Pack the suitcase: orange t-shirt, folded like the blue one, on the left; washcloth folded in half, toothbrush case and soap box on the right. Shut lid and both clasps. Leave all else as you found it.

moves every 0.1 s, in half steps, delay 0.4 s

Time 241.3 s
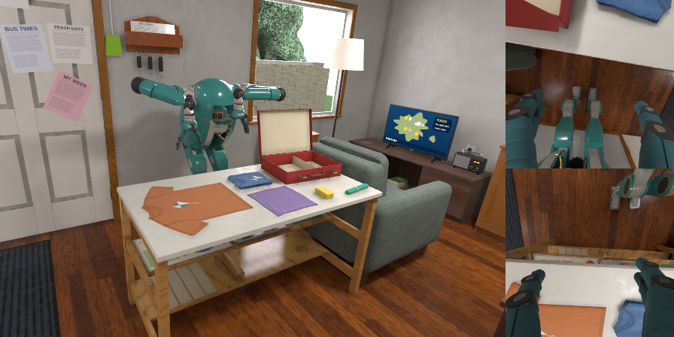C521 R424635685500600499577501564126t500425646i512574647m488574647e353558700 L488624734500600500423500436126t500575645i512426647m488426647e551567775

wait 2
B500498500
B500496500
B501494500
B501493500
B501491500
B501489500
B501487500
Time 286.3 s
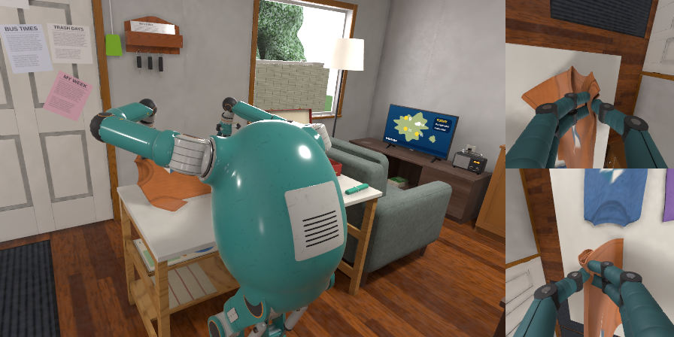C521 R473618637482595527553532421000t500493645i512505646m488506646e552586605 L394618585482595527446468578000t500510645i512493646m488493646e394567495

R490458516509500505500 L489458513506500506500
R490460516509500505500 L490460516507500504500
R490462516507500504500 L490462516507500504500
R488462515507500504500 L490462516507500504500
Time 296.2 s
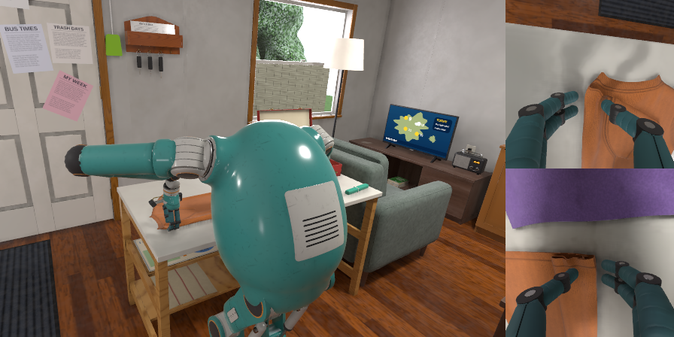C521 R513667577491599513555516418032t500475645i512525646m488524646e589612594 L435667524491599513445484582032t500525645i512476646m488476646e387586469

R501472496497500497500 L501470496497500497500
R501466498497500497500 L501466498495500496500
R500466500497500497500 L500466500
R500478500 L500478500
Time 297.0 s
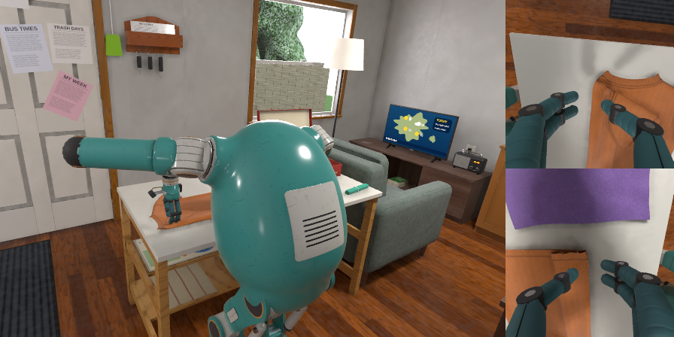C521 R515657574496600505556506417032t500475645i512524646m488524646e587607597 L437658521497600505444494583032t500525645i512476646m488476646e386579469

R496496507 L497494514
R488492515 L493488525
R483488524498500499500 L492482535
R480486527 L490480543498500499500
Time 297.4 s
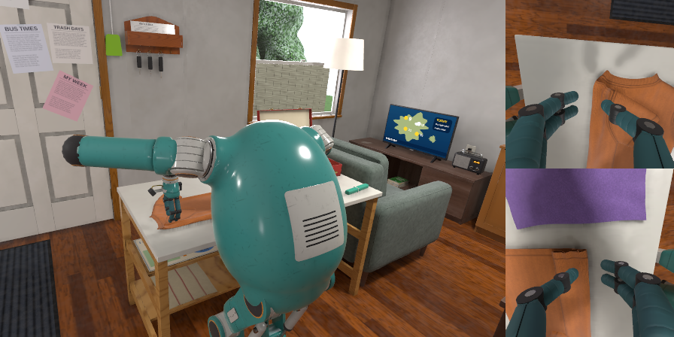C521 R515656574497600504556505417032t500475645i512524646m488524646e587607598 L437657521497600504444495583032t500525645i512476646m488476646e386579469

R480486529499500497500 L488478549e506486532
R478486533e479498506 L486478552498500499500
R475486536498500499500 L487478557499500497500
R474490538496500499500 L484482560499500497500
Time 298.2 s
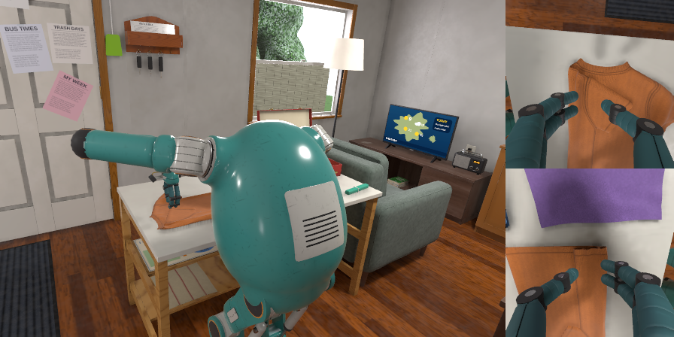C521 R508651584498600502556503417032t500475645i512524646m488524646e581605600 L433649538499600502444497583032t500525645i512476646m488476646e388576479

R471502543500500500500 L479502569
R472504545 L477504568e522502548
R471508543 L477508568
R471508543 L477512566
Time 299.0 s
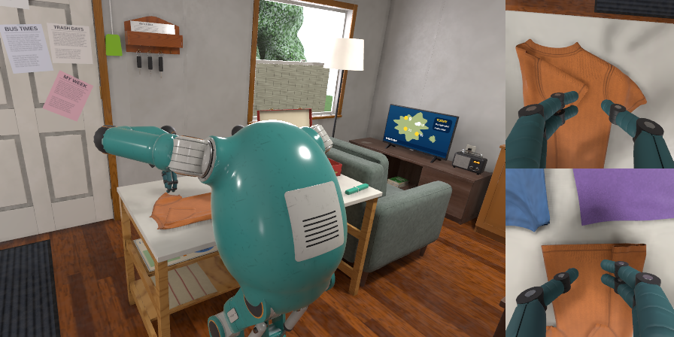C521 R495650603500600500556500417032t500475645i512524646m488524646e569603602 L424648568500600500444500583032t500525645i512476646m488476646e396578499

R479516531 L481520549
R482516528 L483520543
R484514522 L486520535
R487510519 L488516530
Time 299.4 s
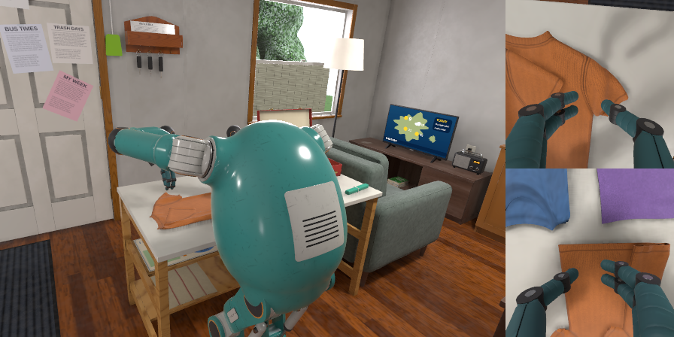C521 R490653612500600500556500417032t500475645i512524646m488524646e563603602 L419652581500600500444500583032t500525645i512476646m488476646e403582509

R492506510 L492508516
hold
R500500500 L500500500
hold
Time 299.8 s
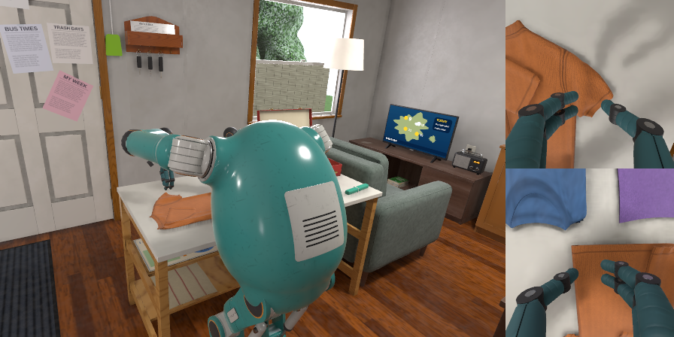C521 R485656618500600500556500417032t500475645i512524646m488524646e558603602 L415656591500600500444500583032t500525645i512476646m488476646e410585517

L500502500
R500508500 L500510500
R503516499 L500518500
R503524497 L502524501
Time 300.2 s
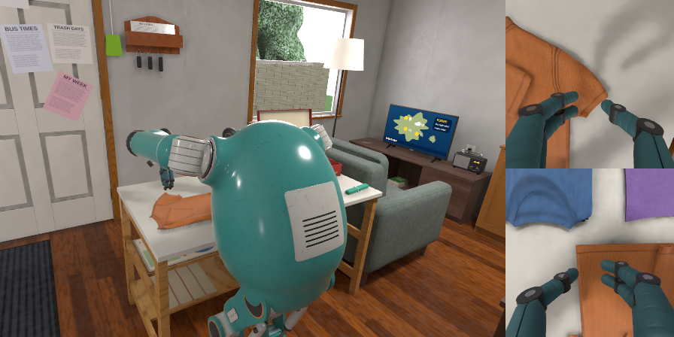C521 R484657619500600500556500417032t500475645i512524646m488524646e557603601 L414657593500600500444500583032t500525645i512476646m488476646e412586519

R503528499 L501528503
R503530499 L499532502
R503530499 L500530500
R503526499 L500526500
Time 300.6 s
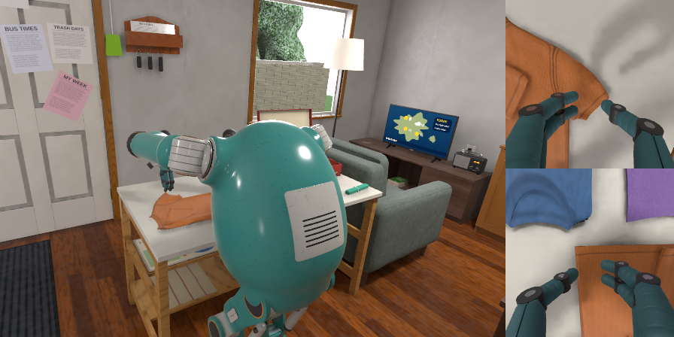C521 R485659619500600500556500417032t500475645i512524646m488524646e557604601 L414660593500600500444500583032t500525645i512476646m488476646e412587519

R501520498 L502522501
R501510498 L502512501
hold
hold
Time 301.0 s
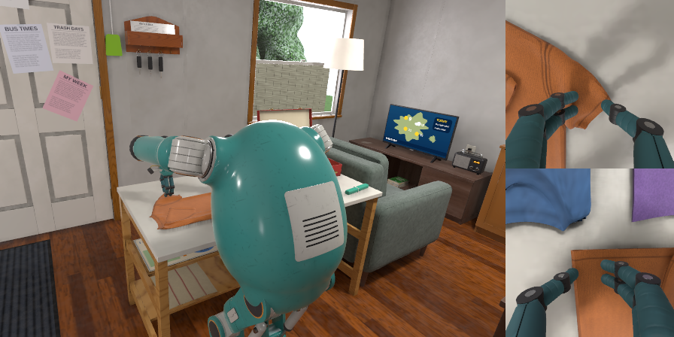C521 R485666619500600500556500417032t500475645i512524646m488524646e558607600 L414667593500600500444500583032t500525645i512476646m488476646e415591520

hold
R500502500 L500502500
R500506500 L500506500
R500508500 L500508500
R500506500 L500506500
R500506500 L500506500
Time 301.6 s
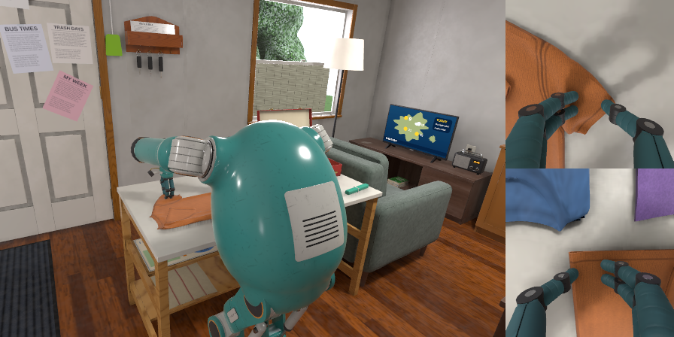C521 R485668619500600500556500417032t500475645i512524646m488524646e558608600 L414669593500600500444500583032t500525645i512476646m488476646e415592520

R500506500 L500508500
R500506500 L500508500m500501500
R500508500 L500508500
Lm500500501
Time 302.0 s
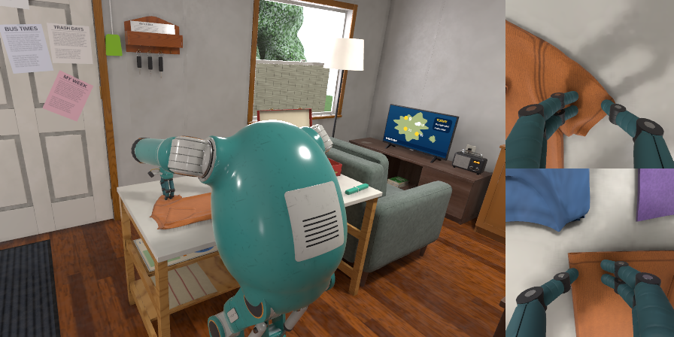C521 R485669619500600500556500417032t500475645i512524646m488524646e558609599 L414670593500600500444500583032t500525645i512476646m488476646e416593520

Ri500501501 Li500500501
Lm500500501
hold
Rm500501501 Lm500500501
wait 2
Rt500505500i500496500m500495500 Lt500495500i500505500m500505500
hold
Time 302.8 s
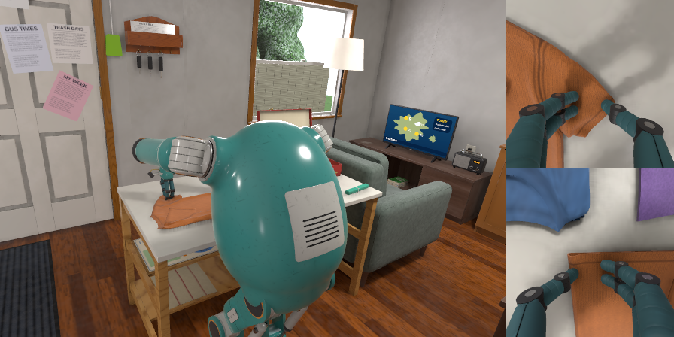C521 R486669619500600500556500417032t500475645i512524646m488524646e557609599 L414670593500600500444500583032t500525645i512476647m488476646e416593521

R500506500i500495500 Li500505500
Rt500505500i500496500m500495500 Lt500495500i500505500m500504500
R499506502t500505500i500496500 L498506499i500505500m500504500
Ri500496500m500496500 Lt500496500i500505500
Rt500505500i500496500m500496500 Lt500496500i500505500m500504500
Rt500504500i500496500m500496500 Lt500496500i500505500
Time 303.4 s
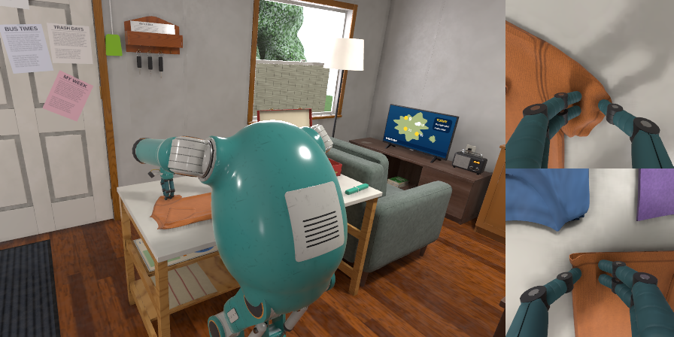C521 R485669618500600500556500417023t500480645i512520646m488520646e557609599 L415670593500600500444500583023t500521645i512481646m488480646e416593521

Rt500504500i500496500m500496500 L498508499t500496500i500505500m500503501
Rt500504500i500496500m500496500 Lt500496500i500505500m500503501
R502508501t500504500i500496500m500496500 Lt500496500i500505500m500504500
Rt500504500i500496500m500496500 Lt500496500i500505500m500504500
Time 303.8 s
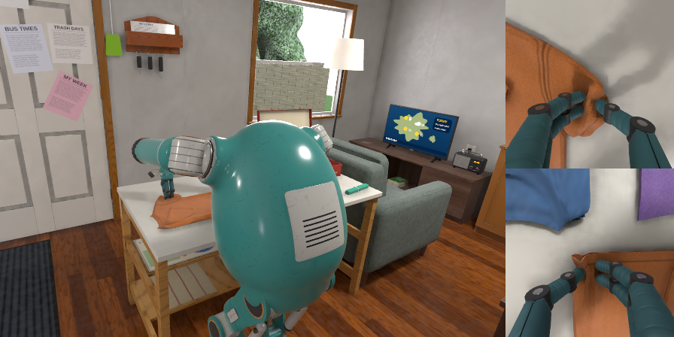C521 R485669619500600500556500417014t500485645i512516646m488516646e557609599 L415670593500600500444500583014t500516645i512486646m488485646e416593520

Rt500504500m500496500 Lt500496500i500505500m500504500
Rt500504500i500496500m500496500 Lt500496500i500505500m500504501
Rt500505500m500496500 Lt500496500i500505500m500504501
Rt500503500i500496500m500495500 Lt500495500i500505500m500504500
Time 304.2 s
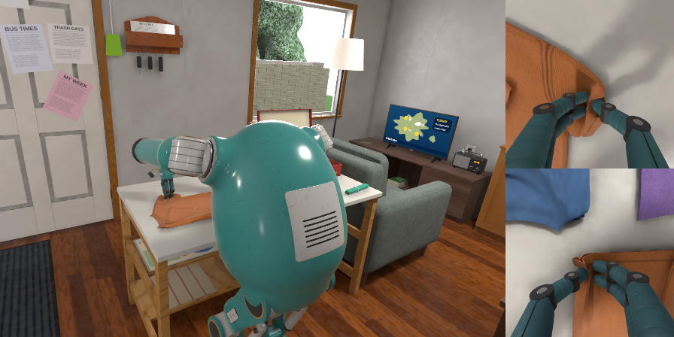C521 R485669618500600500556500417005t500490645i512512646m488512646e557609599 L415670593500600501444500583005t500511645i512491647m488488646e416593520

R500506500t500500499i500496500m500495500 Lt500495500i500506500m500505500
Rt500500499i500495500m500497499 Lt500499499i500502499m500505500
Ri500494500m500499499 L498508499m500506500
Ri500494500 Lt500493497i500507497m500504498
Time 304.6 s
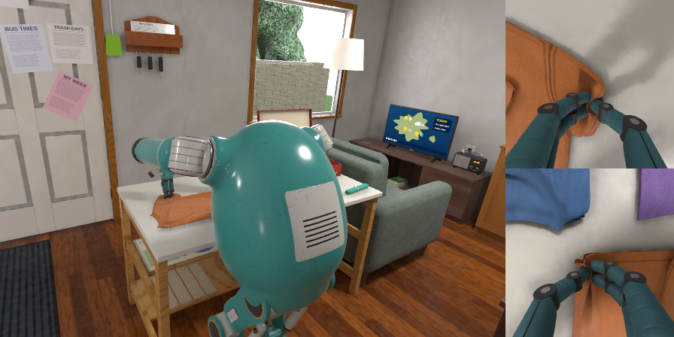C521 R485669619500600500556501417001t500492646i512509646m488510647e557609599 L415670593500600501444499583000t500509646i512494647m488493647e416593520

Rt500505498i500496498m500496499 Lt500483493i500514495m500510495
Rt500514494i500490495m500489496 Lt500475487i500520490m500516491
Rt500522488i500484491m500483492 Lt500473484i500522488m500518489
Rt500525486i500481490m500481491 Lt500474485m500518490
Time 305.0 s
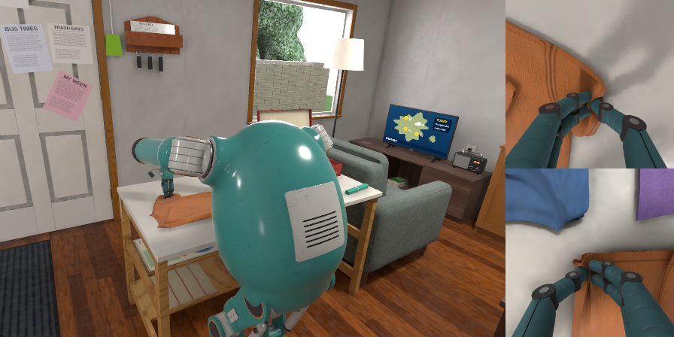C521 R485669618500600500556500417001t500490646i512506647m488509647e557609599 L415670593500600501444500583000t500509646i512494647m488496647e416593520

hold
hold
R502508501m500483491 L498508499
hold
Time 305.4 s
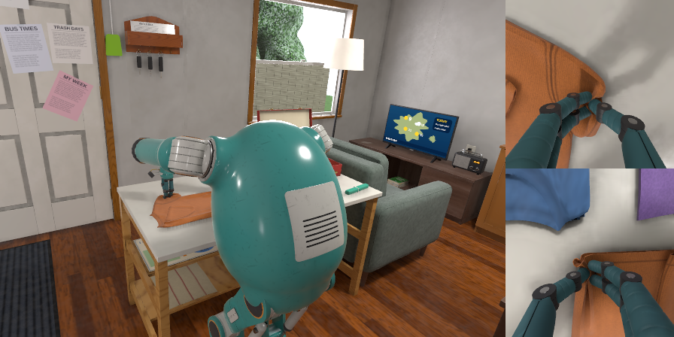C521 R485669619500600500556500417000t500491645i512506646m488506646e557609599 L415670593500600501444499583000t500507646i512495647m488496646e416593520

hold
hold
L498510499
hold
L498508499
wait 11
R502504501 L499502497
R502500501500500500500 L499494496
R502494501502500501500 L501484496501500503500
R503490499504500501500 L503474497503500503500
R501488498503500503500 L504472493506500502500
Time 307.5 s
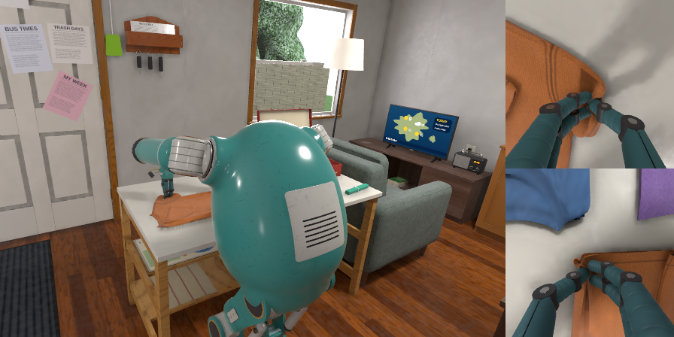C521 R485669619500600500556501417000t500491645i512505646m488506646e557609599 L415670593500600501444499583000t500507646i512495647m488496646e416593521

R501486498503500503500 L503470492506500502500
R503486499505500504500 L505468491503500503500
R503486497505500504500 L508468490503500503500
R504486493505500504500 L509468486505500504500
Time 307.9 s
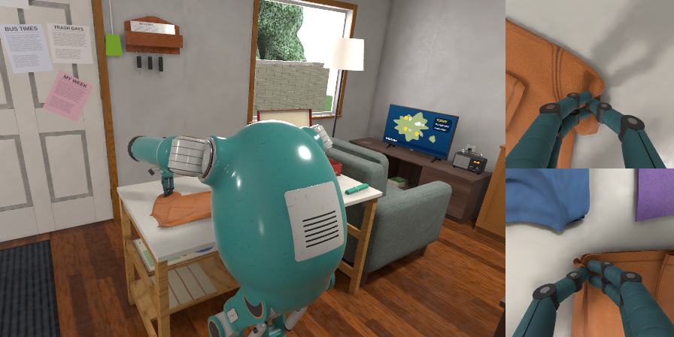C521 R486668618499600502556502417000t500492645i512505646m488505645e558608600 L415666592498600502444497583000t500507646i512495647m488496646e413591519

R504486493507500504500 L510466484507500504500
R507488492507500504500 L512468483507500504500
R508490490507500504500 L513470481506500502500
R507492492507500504500 L513474479506500502500
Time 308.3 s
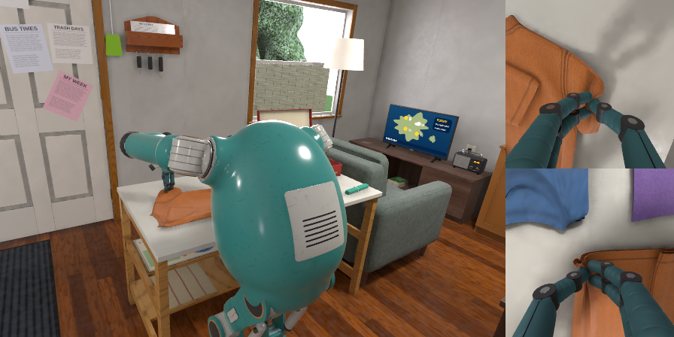C521 R486664618496600506556507417000t500492645i512505646m488505645e561607600 L416659590495600506444493583000t500507646i512495647m488496646e408587515

R505492491505500504500 L513478479505500504500
R506492489505500504500 L515480480505500504500
R505494491505500504500 L516482478505500504500
R507496492506500502500 L516484478505500504500
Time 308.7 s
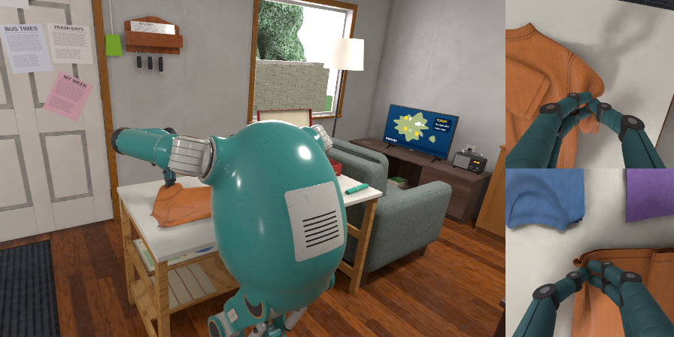C521 R487662616492599511555514418000t500492645i512505646m488505645e565607601 L419652586492599511445487582000t500507646i512495647m488496646e403582509

R505496491504500501500 L513488481
R504498493503500503500 L512490483502502501500
R504498495503500503500 L509492486504500501500
L505496491502500501500
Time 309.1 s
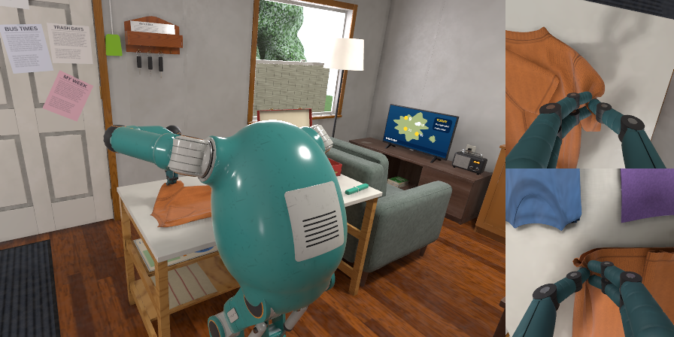C521 R489660614489598516555519419000t500492645i512505646m488505645e569607601 L422647581489598516445480581000t500507646i512495647m488496646e399578504

R501500498
hold
hold
hold
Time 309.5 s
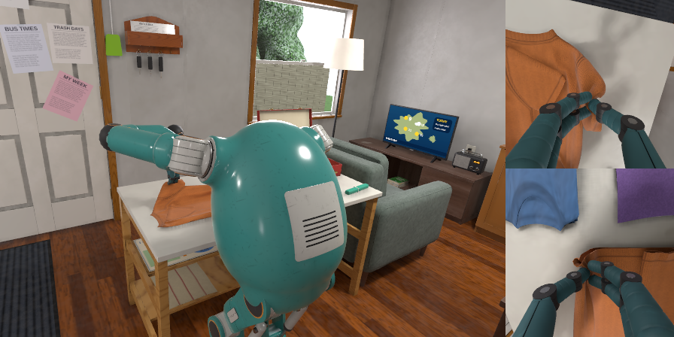C521 R489659613488598518555522419000t500492645i512505646m488505645e571607600 L424645578488598518446478581000t500507646i512495647m488496646e397577502

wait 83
R501500498502500501500 L504500495502500501500
R503500499 L508500488503500503500
R503500497504500501500 L512500483
R504500495503500503500 L513502481504500501500
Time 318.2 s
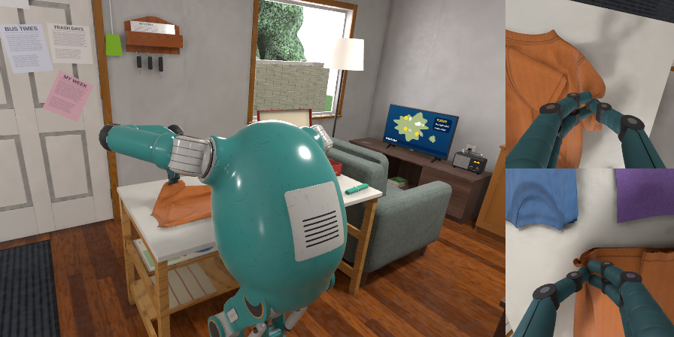C521 R489659613488598518555522419000t500492645i512505646m488505645e571607600 L424645578488598518446479581000t500506646i512495647m488496646e397577502

R504500495503500503500 L513502479504500501500
R502498494505500504500 L516502478503500503500
R504498495505500504500 L517502476503500503500
R504500493505500504500 L517504474503500503500
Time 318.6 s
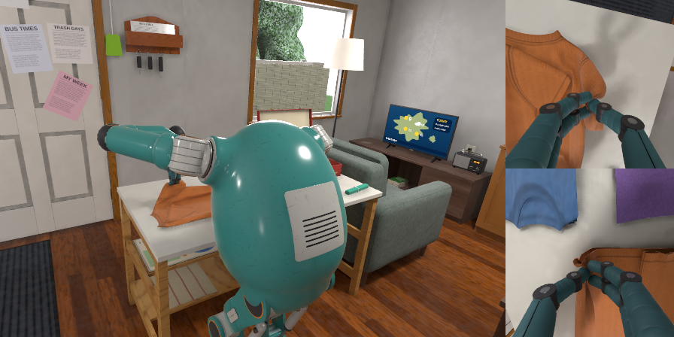C521 R490659612487597520555524420000t500492645i512505646m488505645e572607600 L426645576486597520446476581000t500506646i512495647m488496646e397577500

R504500493507502504500 L517504474505500504500e495496490
R504500493507500504500 L519506475506500502500e495496490
R504500493505500504500 L520506473506500502500
R504502493505500504500 L518506472505500504500
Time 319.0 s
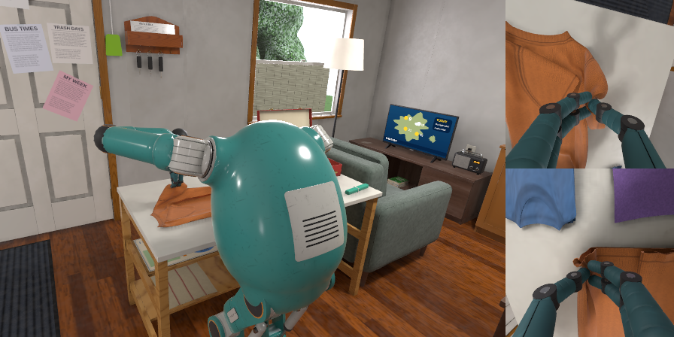C521 R490659611484596523554528421000t500492645i512505646m488505645e574607600 L429645571484596523447472580000t500506646i512495647m488496646e395577498

R504502493507500504500 L518508472505500504500
R505504491507500504500 L518514472503500503500
R505504491507500504500 L518520472503500503500
R506504494507500504500 L517522474503500503500
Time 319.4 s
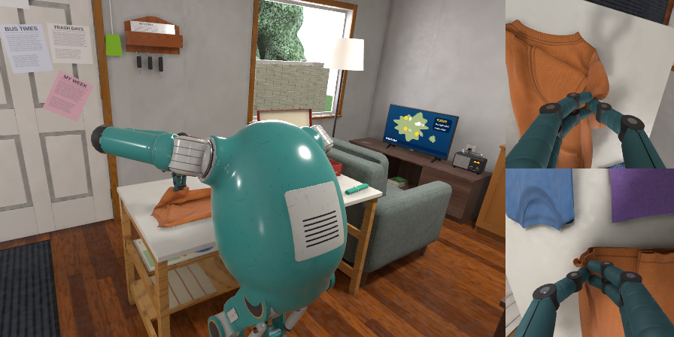C521 R491659610481594528553534422000t500492645i512505646m488505645e576608599 L434647565482595527447468579000t500506646i512495647m488496646e394577495

R506506494507500504500 L517524476504500501500
R504508493507500504500 L516526478506500502500
R503508492507500504500 L516526478505500504500
R504508493505500504500 L513526479503500503500
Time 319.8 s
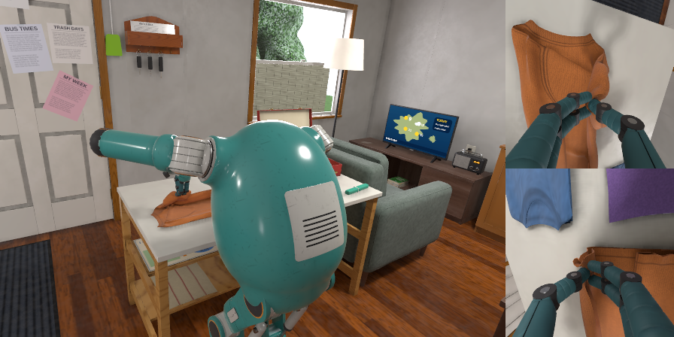C521 R492660608478592533551540424000t500492645i512505646m488505645e579609599 L437650559479593530448464577000t500506646i512495647m488496646e393580494

R504508493505500504500 L512524483503500503500
R504510495505500504500 L510524484e504514501
R504510495505500504500 L509524486502500501500e504512501
R504510495505500504500 L511522487504500501500
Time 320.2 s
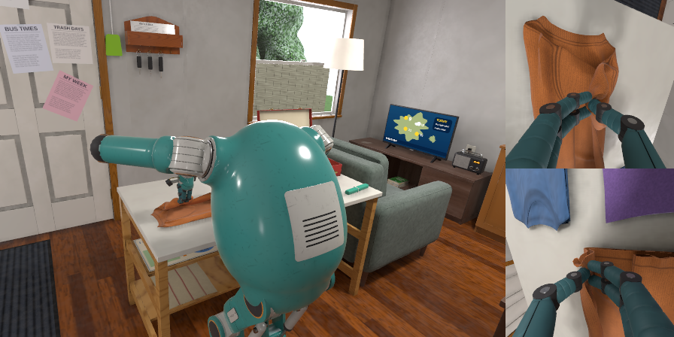C521 R493661607475589537550545426000t500492645i512505646m488505645e581611597 L441655554477592533449460576000t500506646i512495647m488496646e394584493

R504510495506500502500 L508522488
R503508497506500502500 L505518491502500501500
R501510496 L503516492
R501508498501500503500 L504514493501500503500
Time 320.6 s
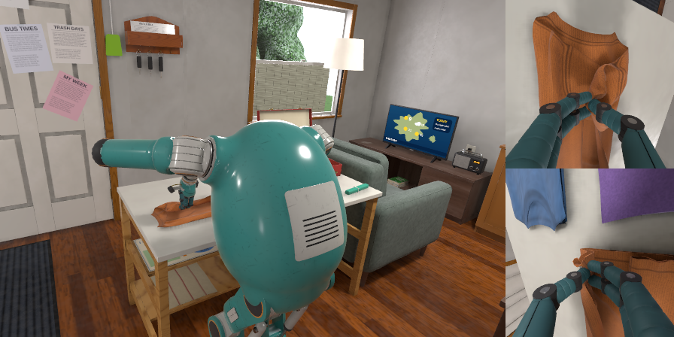C521 R494663605472587541549549428000t500492645i512505646m488505645e583612596 L443661551476591535449458575000t500506646i512495647m488496646e394588494

L503508497
hold
R500500500
hold
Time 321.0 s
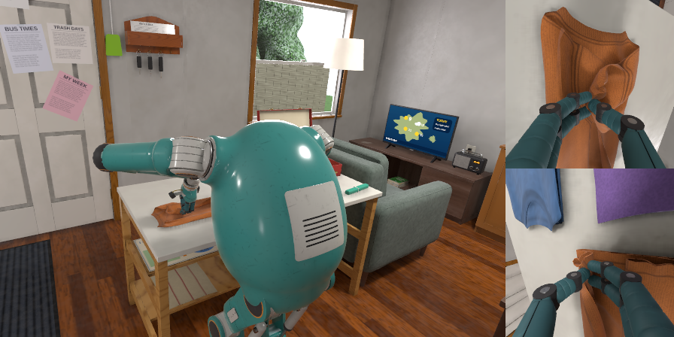C521 R495665605471585543548552430000t500492645i512505646m488504645e584614595 L444665549475590536450456575000t500506646i512495647m488496646e395592493

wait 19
R500500500497500497500t500523487i500483491m500485493 L500500500499500497500t500476486i500521489
R500500500494500494500t500514491i500491494m500493496 L500500500495500496500t500485491i500512493m500508495
R500500500490502492500t500496498i500507499m500509500 L498498499495500496500t500505498i500494498m500492499
R501500498489502494500t500484500i500518501m500519502 L498498499495500496500t500518500i500483499m500481500
R501498496489500494500t500481501i500520501m500521502 L500498500495500496500t500521501i500480500m500479501
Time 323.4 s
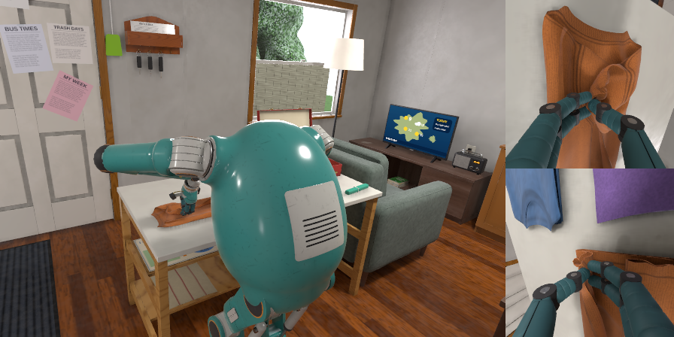C521 R495666605470585544548553430000t500492645i512505646m488504645e585614595 L444665549475590536450456574000t500506646i512495647m488496646e395593494

R503500497490500492500 L500498500495500496500t500517501
R503500499490500492500t500494500i500507500m500507500 L499496502495500496500t500507500i500492500m500493500
R501500496488500492500t500499500m500502500 L499496502493500496500t500501500m500498500
R504500495488500492500 L500496500493500496500
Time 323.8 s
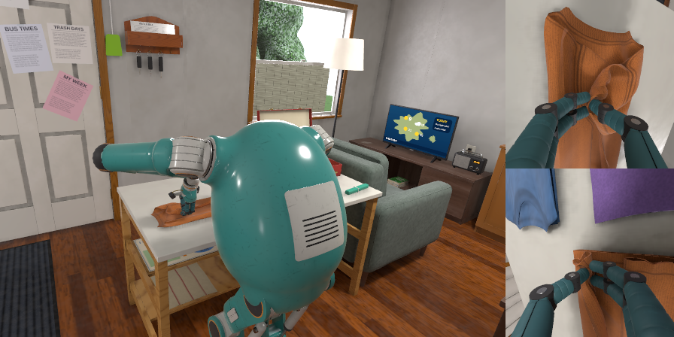C521 R495666604475589538549546426006t500488644i512511645m488511645e583613596 L444665548477592533449460576004t500511644i512490646m488490645e395592493

R504498495486500491500m500499500 L501498498494500494500
R504498493484500490500 L501496498492500493500
R506500489485500488500 L501496498489500494500
R508502488485500488500 L501494498491500495500
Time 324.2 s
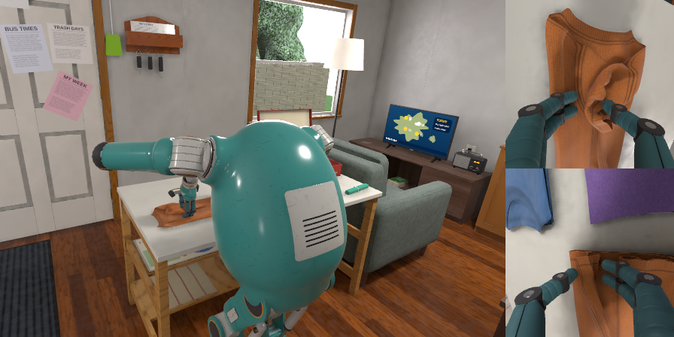C521 R495666603480593531552537423035t500474645i512525646m488526646e581612597 L444664549480594529447465577035t500527646i512475647m488475646e394590493

R509500486484500490500 L503494499492500493500
R509500486484500490500 L503494497492500493500e499486504
R509500486486500491500 L501494496491500495500
R509498486490500492500 L499494496491500495500
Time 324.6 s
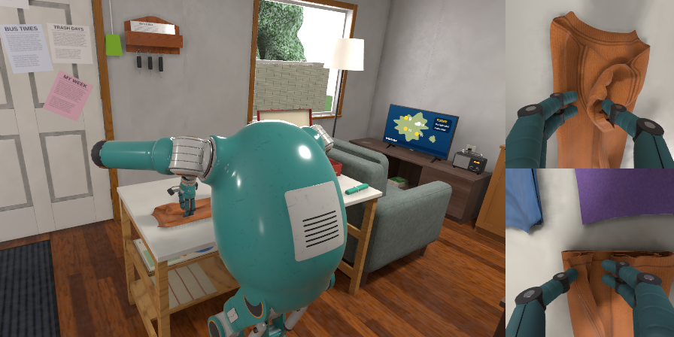C521 R497666601487597520554524419034t500474645i512525646m488525646e578610598 L445664548485596523446472580034t500526646i512475646m488475646e394589493

R509498486492500493500 L499490496493500496500
R509498486493500496500 L499490496493500496500
R509496486493500496500 L499490497493500496500
R510496489493500496500 L499488497491500495500
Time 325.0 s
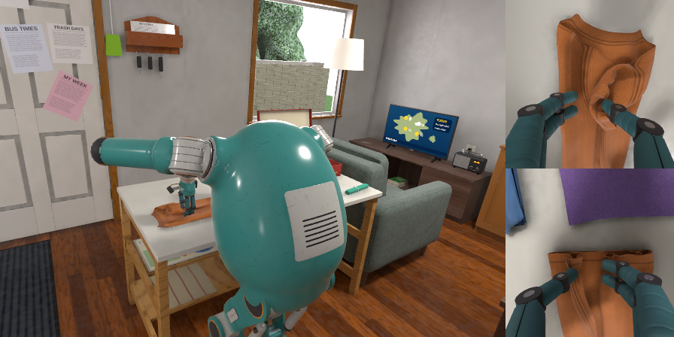C521 R499666598494599509555511417034t500474645i512525646m488525646e577610598 L445662547489598517445480581034t500526646i512475646m488475646e394586493

R508494488495500496500 L497486497491500495500
R505484487 L492482497493500496500
R499472485498500499500 L491480497493500496500
R494462481 L489474496493500496500
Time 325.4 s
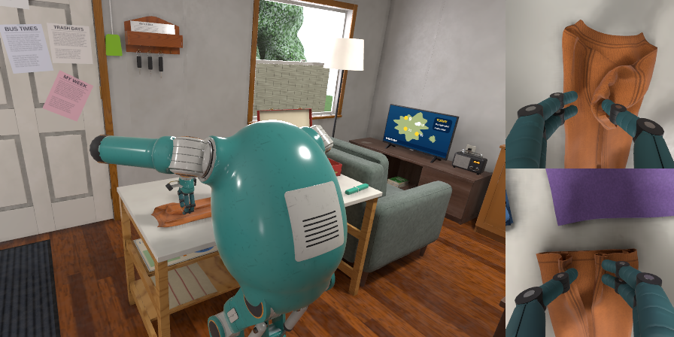C521 R501665595499600503555504417034t500474645i512525646m488525646e576610599 L445660546493599512444486582034t500526646i512475646m488475646e393584493

R490454480 L487472495493500496500
R488446481 L486468497493500496500
R488446481e477472511 L484468497493500496500
R492466487e486474510 L490480499
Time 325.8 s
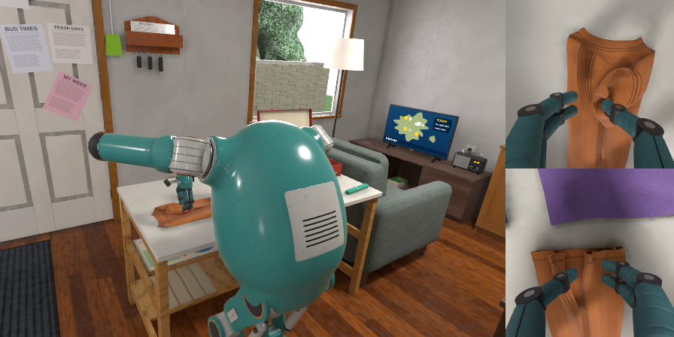C521 R502662592500600501556501417034t500474645i512525646m488525646e576608599 L444656545496600506444493583034t500526646i512475646m488475646e393582492

hold
hold
hold
hold
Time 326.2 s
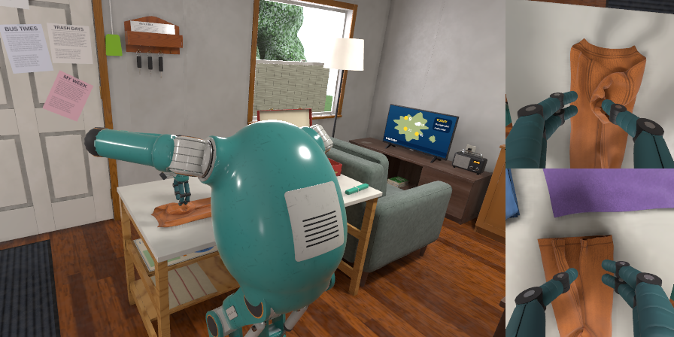C521 R500651587500600501555500417034t500474645i512525646m488525646e572604601 L441650544500600501444500583034t500526646i512475646m488475646e391577489

B501496500
B503489501
B505481501
B507475501
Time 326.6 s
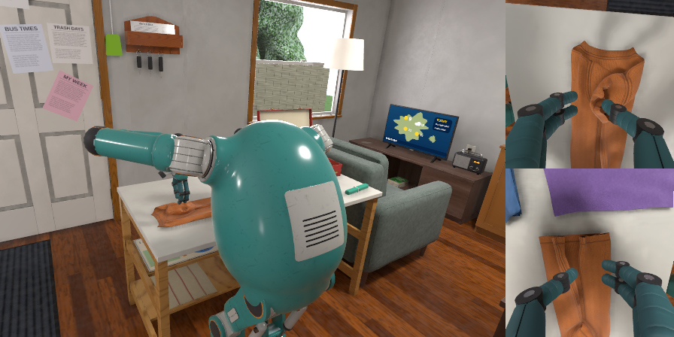C521 R499649587500600500555500417034t500474645i512525646m488525646e571603602 L441649544500600500444500583034t500526646i512475646m488475646e391577489

B509471502
B510469502
R499500502 B509469502
B508472502
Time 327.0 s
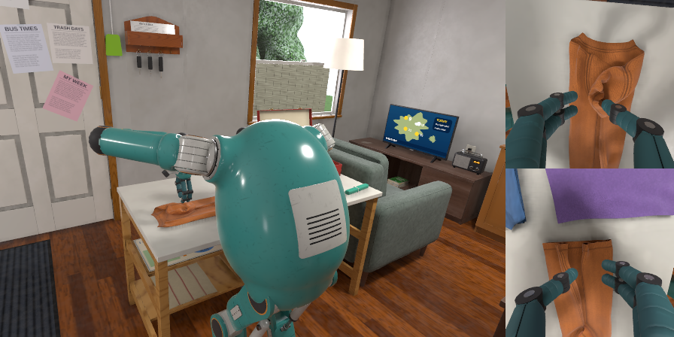C521 R503649591500600501556500417034t500474645i512525646m488525646e574603605 L444649549500600500444500583034t500526646i512475646m488475646e394577492

L501500498 B507476501
B506482501
B504489501
hold
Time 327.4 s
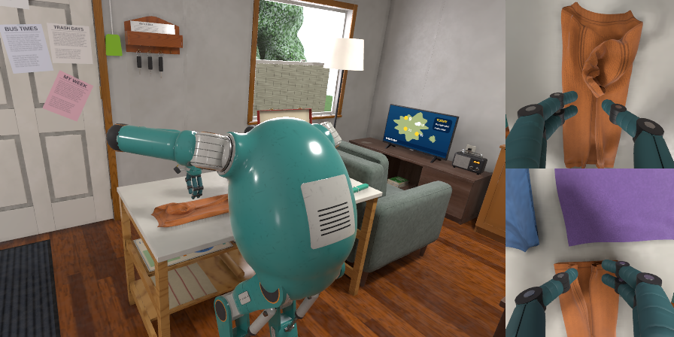C521 R511649602500600500556500417034t500474645i512525646m488525646e582603616 L453649559500600500443500582034t500526646i512475646m488475646e403577502

hold
R501500492500506500500t500498500i500502500m500502500 L498500506500506500500t500502500i500499500m500498500 B500500500
R504502489500512500500 L500500517500512500500i500498500
R506504487500516500500 L504500527500516500500
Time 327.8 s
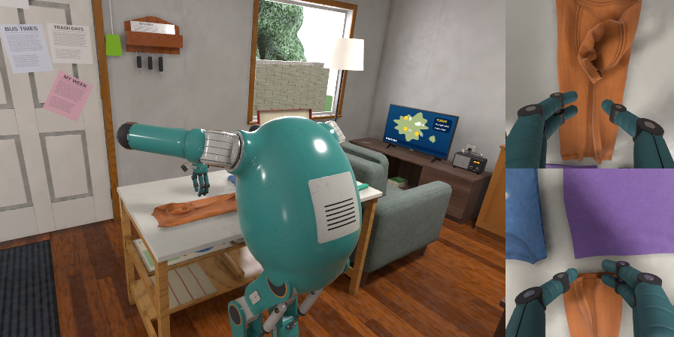C521 R516649608500600500556500417034t500474645i512525646m488525646e587603623 L457649565500600500443500582034t500526646i512475646m488475646e409577509

R506502483500520500500 L501500528500520500500i500499500
R505502479502522501500e504496501 L500500530500522500500
R505504479502524501500e502484505 L504500533499524497500
R505504479499526502500e501492503 L504500537499526497500
